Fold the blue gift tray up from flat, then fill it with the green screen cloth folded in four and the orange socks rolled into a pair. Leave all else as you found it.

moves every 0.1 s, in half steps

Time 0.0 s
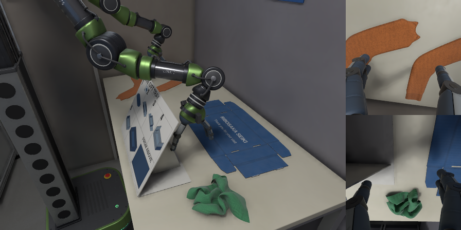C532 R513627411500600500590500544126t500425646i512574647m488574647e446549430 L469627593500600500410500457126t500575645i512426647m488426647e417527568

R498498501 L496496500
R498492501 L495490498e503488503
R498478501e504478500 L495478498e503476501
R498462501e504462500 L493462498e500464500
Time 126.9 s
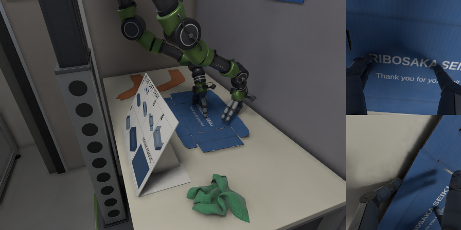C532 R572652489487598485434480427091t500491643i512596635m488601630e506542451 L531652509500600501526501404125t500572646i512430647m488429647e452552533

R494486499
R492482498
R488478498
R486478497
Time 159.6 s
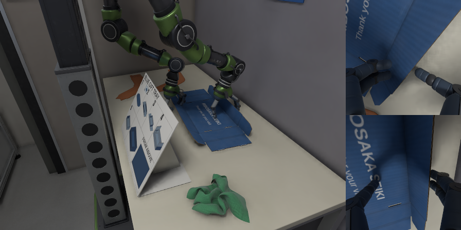C532 R561647492523597506594476525100t500441646i512558647m488558646e503543453 L500652513520597516426526438040t500529629i512472631m488472631e428554536

R493502496 L520504504
R493502496 L518502504
R493502496 L516500503
R492502498
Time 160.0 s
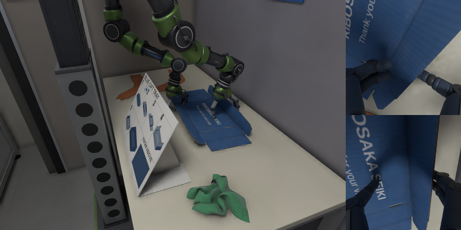C532 R560648492524597506594475525100t500441646i512558647m488558646e502544452 L503652513520597516426526438040t500529629i512472631m488472631e431554535

hold
hold
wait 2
R498504500
R498508498
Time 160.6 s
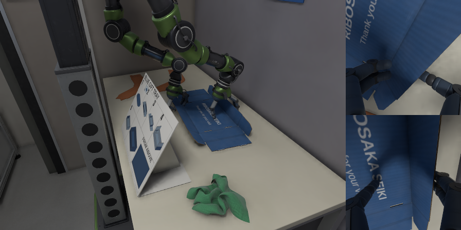C532 R560648492523597506594476525099t500442646i512558647m488558646e501544452 L503652513520597516426526438040t500529629i512472631m488472631e431554535

R498510498
R498512498
Rt500498500
hold
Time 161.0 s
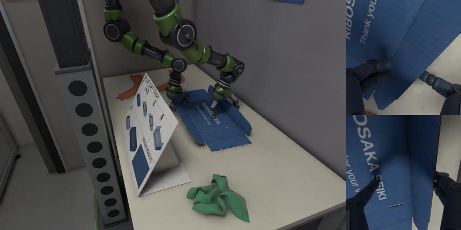C532 R560648492522597506594477525099t500441645i512558647m488558646e503543453 L503652513520597516426526438040t500529629i512472631m488472631e432554535

hold
R497512497t500498500
hold
hold
Rt500498500
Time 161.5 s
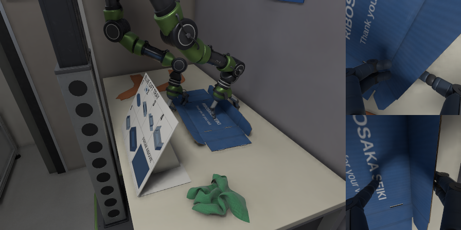C532 R560648492521597506594478525099t500441645i512558647m488558646e504543454 L503652513520597516426526438040t500529629i512472631m488472631e432554535

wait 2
L504496501
L508494502
L510492502
L508490502
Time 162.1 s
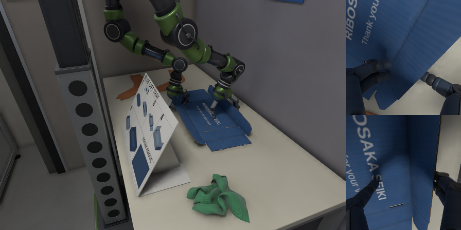C532 R560648492521598506594478525100t500441645i512558647m488558646e504543454 L504652514520597516426526438041t500529629i512472631m488472631e432554535

R497512497 L508486502
Rt500497500 L512480502
Rt500497501 L514478503t500499500
L518476504
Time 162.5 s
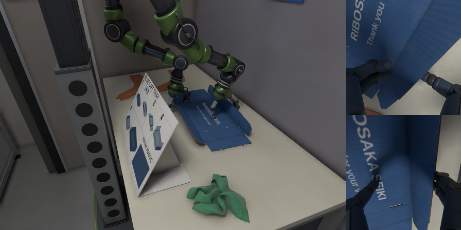C532 R560648492521598506594478525100t500441645i512558647m488558646e504543454 L506649514520597516426526438042t500530630i512472631m488472631e432554535

L520478504t500498500
R495514497 L522478505
Rt500498500 L523480505
L525480505t500496499
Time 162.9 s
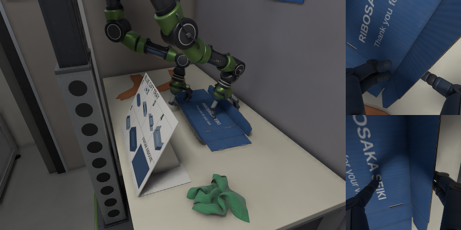C532 R560648492521598506594478525100t500441646i512558647m488558646e504542454 L508646515520597516426526438043t500532631i512472631m488472631e433554535

R495512497 L525484505
L527486506t500495498
L530488504t500494498
R495514497t500496499 L532488505
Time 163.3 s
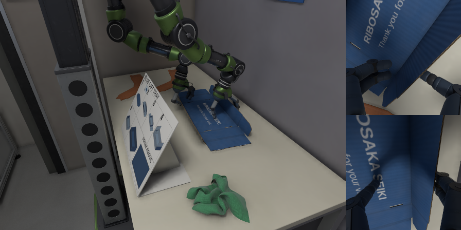C532 R560648492522597506594478525098t500443646i512558647m488558646e504543454 L512645516520597517425526438043t500531631i512472631m488472631e436554534

L532490503
L530494504t500494497
Rt500494499 L532498505
L532500505
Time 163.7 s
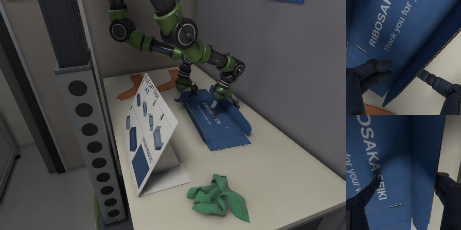C532 R560648492522597506594478525098t500443646i512558647m488558646e504543454 L516644517520597516425526439041t500529629i512472631m488472631e439554534

Rt500493499 L530502504t500495498
Rt500493499 L529504506
Rt500493499 L527508506
L527510506t500496499
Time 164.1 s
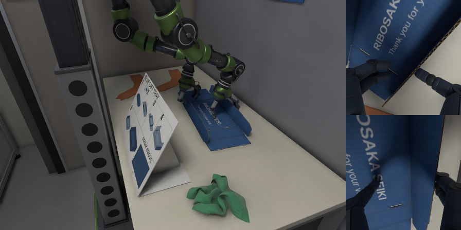C532 R560648492522597506594477525098t500442645i512558647m488558646e504542454 L520645518519597516425525439040t500528628i512472631m488472631e443553533

Rt500492499 L525512505
L525512505t500497500
L522512505
R493516494t500491499 Lt500498501
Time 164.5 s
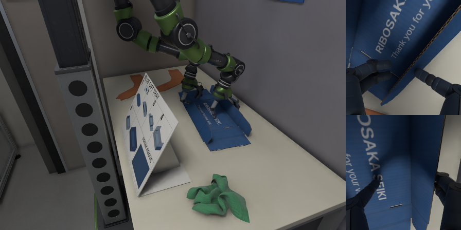C532 R561648492522597506594477525098t500442645i512558647m488558646e504542454 L523646518519597516425525438039t500528628i512472631m488472631e447553532

R493514494 L510506502
Lt500498501
Rt500491499
hold
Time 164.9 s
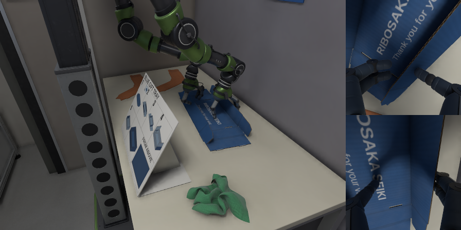C532 R561648492522597506594477525099t500442646i512558647m488558646e504542454 L524647519519597516425525438039t500528629i512472631m488472631e449553532

Lt500498500
Lt500499500
Rt500491498
L504504501
L504506501
L506508501
Rt500490498 L506510501t500499501
